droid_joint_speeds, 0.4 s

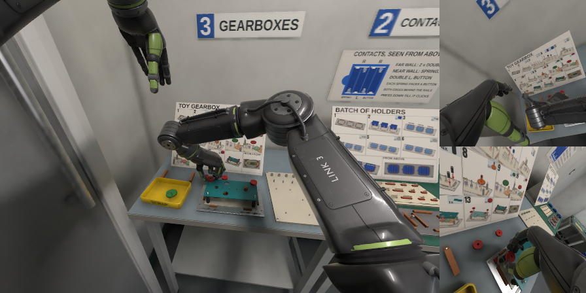R joints 116 16 -124 79 99 -104 144, 526 -199 62, -1 -3 -100, -6 -100 3, 24, tips 15 27 124, 25 65 126, 6 66 125, -10 43 56, -22 42 51. L joints 132 -9 -82 32 96 -92 27, 523 -82 390, -1 0 -100, -94 34 1, 96, tips 15 12 123, 21 -106 124, 4 -106 125, -13 -107 121, -28 -104 102. Torso joints 259. Base. Camera 105 -39 446, 79 -37 -50, -42 -91 0

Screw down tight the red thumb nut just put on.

[0.27, 0.57, -0.03, 0.97, -0.83, 0.90, -1.34, 0.68, -0.001, -0.004, 0.000, -0.003, 0.003, 0.000, 0.000, 0.002, 0.000, 0.000, -0.004, 0.018, 0.002, -0.005, 0.011, 0.00, -0.02, 0.00, -0.04, 0.00, -0.01, -0.02, 0.00, 0.000, 0.000, 0.000, 0.000, 0.000, 0.000, 0.000, 0.000, 0.000, 0.000, 0.000, 0.000, 0.000, 0.000, 0.000, -0.004, 0.000, 0.000, 0.000]
